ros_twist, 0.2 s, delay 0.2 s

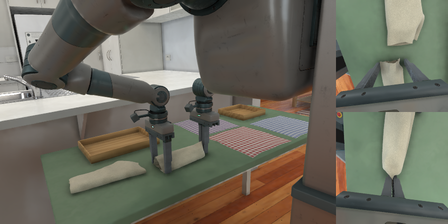R 414 -227 15, 0 1 -100, 99 -14 0, 4. L 442 -23 14, 0 0 -100, 99 -14 0, 84. Base. Camera -175 437 413, 75 -61 -25, -64 -76 -5

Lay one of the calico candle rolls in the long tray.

right_twist: {linear: {x: 0.000, y: 0.000, z: 0.000}, angular: {x: 0.00, y: 0.00, z: 0.00}}
right_gripper: {position: 0.000}
left_twist: {linear: {x: 0.000, y: 0.000, z: 0.000}, angular: {x: 0.00, y: -0.01, z: 0.00}}
left_gripper: {position: 0.084}
cmd_vel: {linear: {x: 0.000, y: 0.000}, angular: {z: 0.00}}
